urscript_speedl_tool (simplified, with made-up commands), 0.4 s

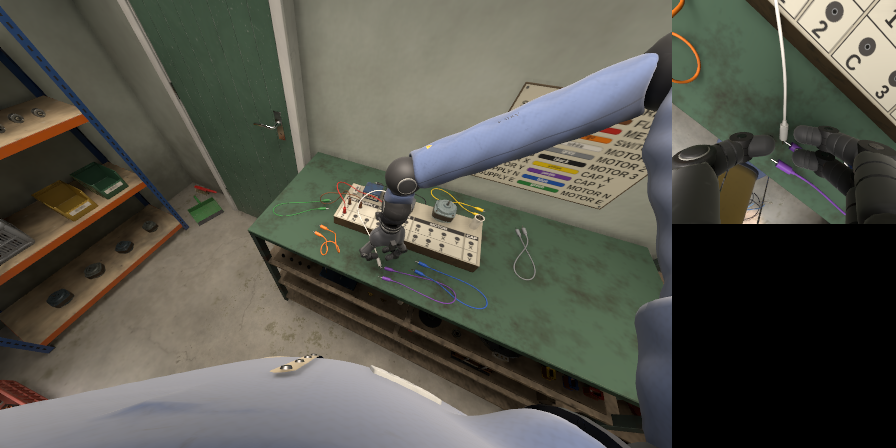R 157 703 403, -1 100 1, 98 0 22, 20, tips 0 -22 158, 15 20 160, -15 21 160. Base. Camera 754, 0 79 62, 100 0 0

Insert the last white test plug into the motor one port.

speedl(in_tool([0.034, -0.003, 0.091, 0.00, 0.18, -0.02]), a=5)
rq_move(221)
set_thumb([0.000, 0.000, 0.000])
set_index([0.000, 0.000, 0.000])
set_middle([0.000, 0.000, 0.000])
set_base([0.000, 0.000, 0.000])
